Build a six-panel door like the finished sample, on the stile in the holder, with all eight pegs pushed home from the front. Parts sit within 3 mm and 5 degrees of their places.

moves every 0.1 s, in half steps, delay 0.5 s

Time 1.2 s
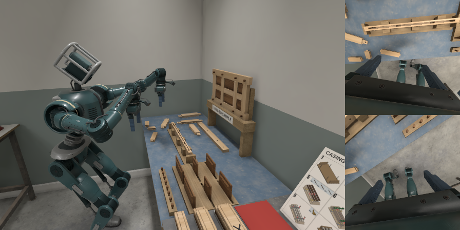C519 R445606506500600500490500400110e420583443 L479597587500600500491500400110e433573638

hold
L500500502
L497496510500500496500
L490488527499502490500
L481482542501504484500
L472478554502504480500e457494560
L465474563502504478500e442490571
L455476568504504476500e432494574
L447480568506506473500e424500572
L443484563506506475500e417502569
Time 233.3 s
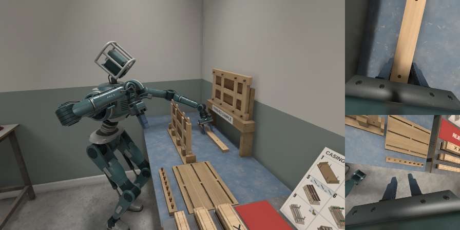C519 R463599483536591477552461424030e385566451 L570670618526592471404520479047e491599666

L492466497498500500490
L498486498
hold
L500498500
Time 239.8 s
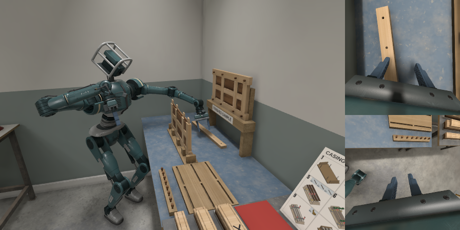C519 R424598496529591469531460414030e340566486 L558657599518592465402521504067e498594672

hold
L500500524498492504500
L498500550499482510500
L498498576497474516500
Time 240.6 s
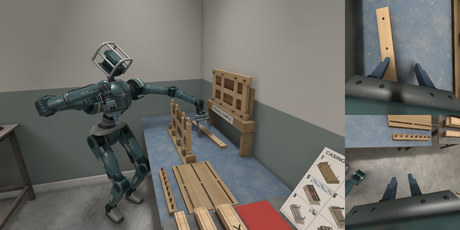C519 R423599496528591469531461413030e339566486 L558657604517592465402518499067e497593676

L528522544501486508500
L525522516500494504500
L517514507
L508506501
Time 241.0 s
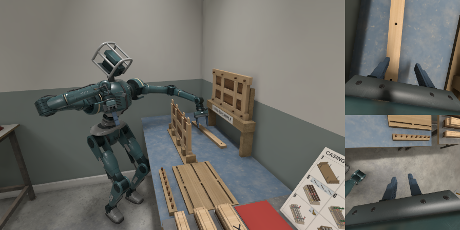C519 R423599496528591469531461413030e339566486 L558657623512593467403504476067e493592687

L504502500
L502500500
hold
hold
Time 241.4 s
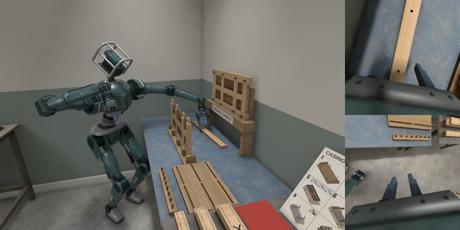C519 R423599496528591469531461413030e339566486 L563661630510594467405500469067e493594685

L500514500
L502530500500502500500
L502544500e503512486
L502548498500500500489
L500538500
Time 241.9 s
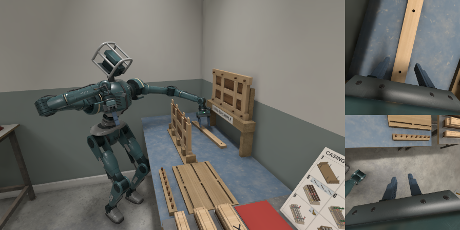C519 R423599496528591469531461413030e339566486 L563661630510594468405500469067e494594685

L498524500
L500510500
hold
hold
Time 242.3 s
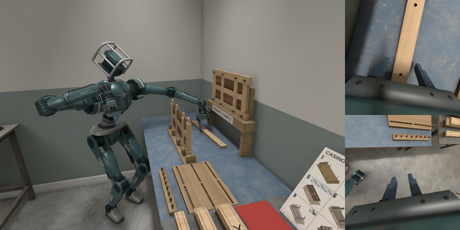C519 R423599496528591469531461413030e339566486 L563669630510594468405500470064e494597682

L500500500500500500460
L500500502500500500460
L500500500500500500460
L500500502500500500460
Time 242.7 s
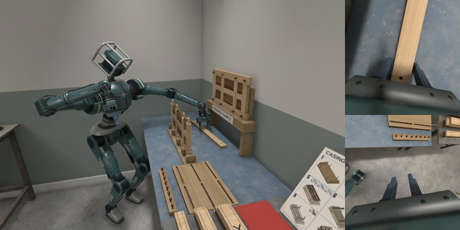C519 R423599496528591469531461413030e339566486 L563673629510594468405500470056e494599681

L500498500500500500490
L496484500500500500490
L492468499500500500490
L488446497
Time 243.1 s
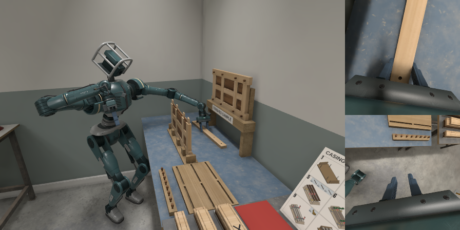C519 R423599496528591469531461413030e339566486 L563673629510594468405500470045e494599681

L486434495
L488446497
L492468497
L496488498
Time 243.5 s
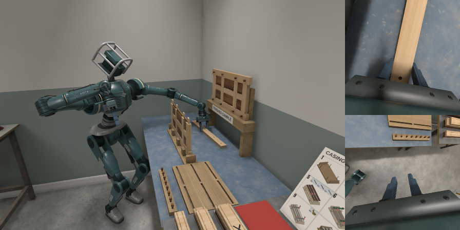C519 R423599496528591469531461413030e340566486 L562670630510594468405500470045e494597683

hold
hold
L498486500498498500500
L496470498494496502500
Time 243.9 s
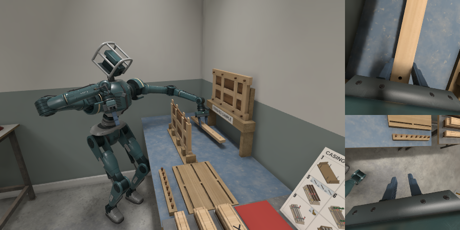C519 R423599496528591469531461413030e339566486 L560660629510594468405500470045e493593687

L496446494492496503500
L493426493492496503500e495472516
L491404493492496505500e497466514
L489390493490494505500e497466514
L489382491490494505500e501466508
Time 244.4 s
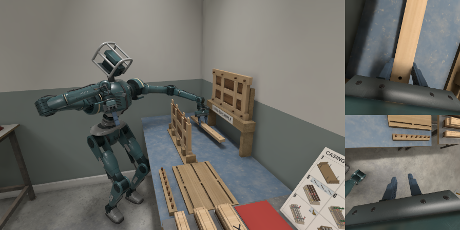C519 R423599496528591469531461413030e340566486 L560658629510594467405499469045e492592688

L489382491490494505500
L487382489491494507500
L483384487491494507500
L474386478487492509500
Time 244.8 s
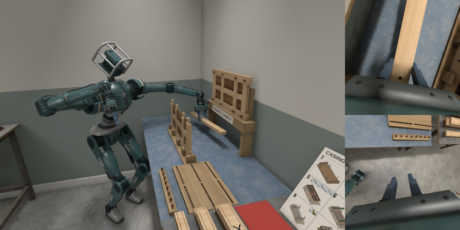C519 R423598496528591469531461413030e339566486 L558641627508593463406495466045e492586691

R502498502502500500514 L463392469485490511500
R513494517508506497500 L449402460483488513500
R527488534514512497500 L436412451479486516500e495480508
R547480556520518496500 L425428444477484518500e491486515
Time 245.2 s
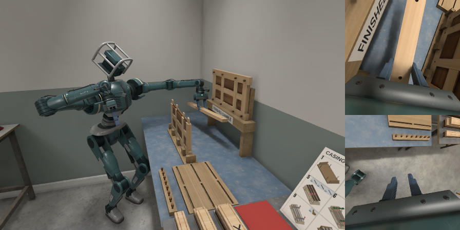C519 R423599496528591469531461413030e339566486 L556617626507591458409489461045e492580691

R564472573526522496500 L417442437476484522500e493494513
R571468583528524496500 L410462431476486524500e493500513
R571468585528524496500 L408474427476486526500
R569468585528524496500e588458517 L404486428476486526500
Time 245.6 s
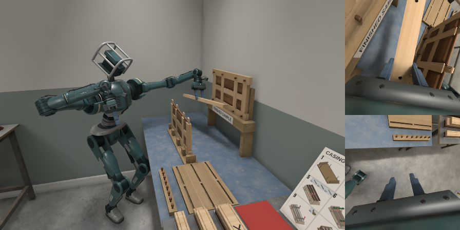C519 R425598498528591471528464411044e343564485 L547595618503586449414477455045e491575692

R571468585528526498500e586456523 L404492426476486526500
R571468583528526500500e583460529 L404496428476488528500
R571470583528524500500 L406500427478488530500
R569468583528524502500 L408502427478488530500
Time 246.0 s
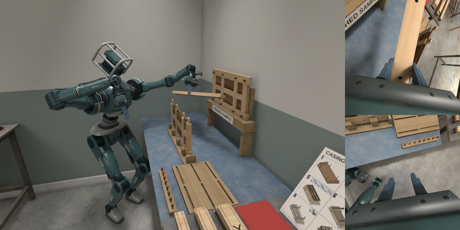C519 R438592513527595483512479403044e361555486 L530585605498577436425456451045e490575695

R569468583528526502500 L410502431476490530500
R571466583526526504500 L419510438477492532500
R571468583527526506500e572478552 L434516449479492534500
R571466585527524506500 L455520464480494530500
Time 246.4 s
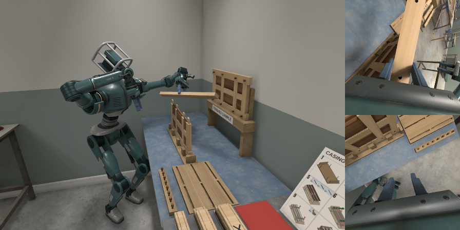C519 R453585531526597497493499400044e379546492 L510583589492564424441435452045e489576696

R569466583525524506500 L470520476482496526500
R569470583525524508500 L485516487487496519500
R567476579525524508500 L493510493491496513500
R551496562521518506500e544502549
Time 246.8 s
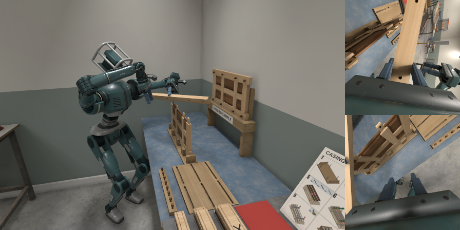C519 R470578551523596514472520406044e396542502 L490585574485547413464415461045e490579694

R534514543514512503500
R518520523
R507516509502502500500
R502510502
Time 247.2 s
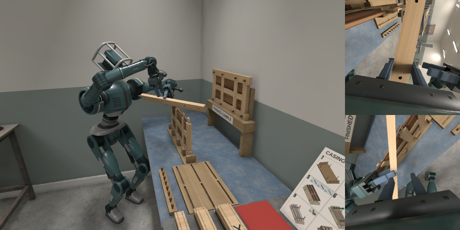C519 R482572566521594525456532416044e411541516 L486588571481537409478408467045e490582695

hold
hold
hold
hold
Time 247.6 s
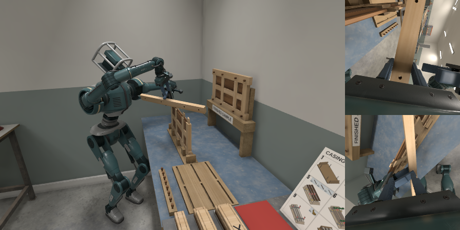C519 R489574574521593532449538423044e415542520 L486588571481535408479407468045e490583695

R502508480500504500500
R507518457500506502500
R510524445502508502500
R510524451502508502500
R510530477
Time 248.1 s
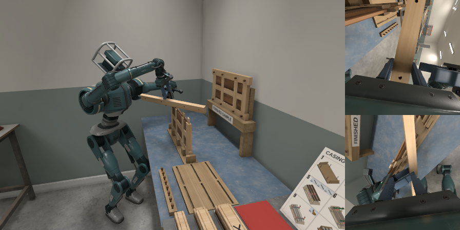C519 R489575574521593532449538423044e415542519 L486588571481535408479407468045e490583695

R510540501
R509544515
R509542515500500500489
R507532511e508506505
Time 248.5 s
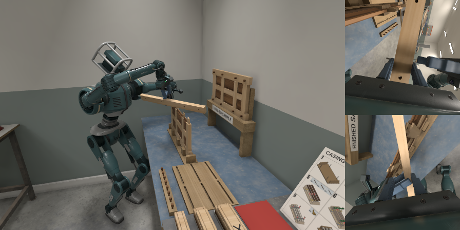C519 R491579566521592531445538426044e413546515 L486588571481535408479407468045e490583695

R505522508
R502508504
hold
hold
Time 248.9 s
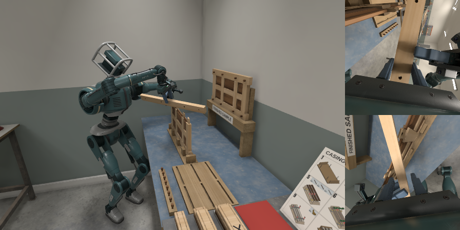C519 R493587566521593531444538426044e415550514 L486588571481535408479407468045e490583695

R500500500500500500467
hold
hold
hold
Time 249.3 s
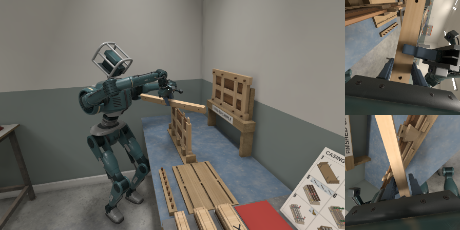C519 R494591567521593531444538426033e416550515 L486588571481535408479407468045e490583695

hold
hold
hold
hold
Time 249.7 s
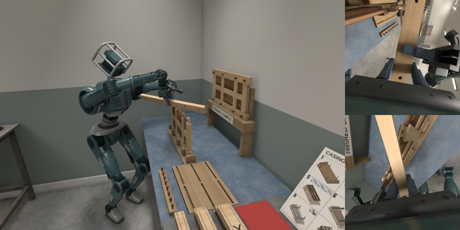C519 R494591567521593531444538426022e416550515 L486589571481536408479407468045e490583695

L500498500500500500514
R498500500
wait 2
L501496516
L507486540
L515480567504498500500
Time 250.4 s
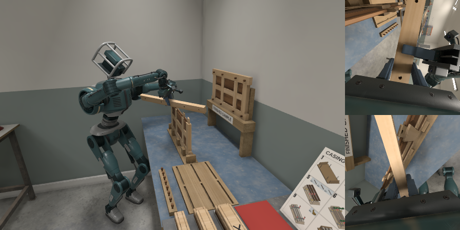C519 R494591567521593531444538426022e416550515 L486588571481536408479407468051e490583695

L523478588510496499500
L530488592518490497500
L535506581528486496500
L540520571534482493500
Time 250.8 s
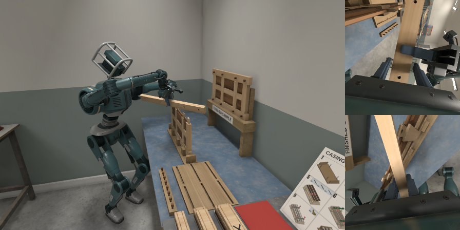C519 R493591567521593531444538426022e416550515 L486587573481535408479407468059e488582698

L541526565534480493500
L541526563534478493500
L541526561534478493500
L539526559534478493500
